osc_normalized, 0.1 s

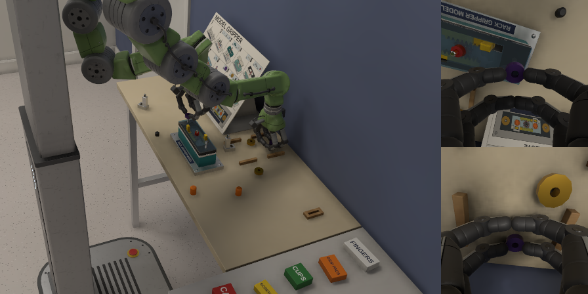R 589 -43 0, 7 1 -100, -18 98 0, 0, tips 18 -10 128, 18 4 127, -18 17 130, -18 -16 130. L 352 85 98, 0 2 -100, -25 97 2, 17, tips 19 16 131, 18 -17 131, -18 -6 129, -18 6 129. Base. Camera -235 -1213 1050, 38 70 -60, 90 -42 8

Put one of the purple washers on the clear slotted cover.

[-0.009, -0.003, 0.021, 0.000, 0.000, 0.000, 1.00, 0.000, 0.000, 0.000, 0.000, 0.000, 0.000, 0.000, 0.000, 0.000, 0.000, 0.000, 0.000, -0.002, 0.000, -0.014, 0.000, 0.000, 0.000, 0.96, 0.000, 0.000, 0.000, 0.000, 0.000, 0.000, 0.000, 0.000, 0.000, 0.000, 0.000, 0.000, 0.000, 0.000, 0.000]
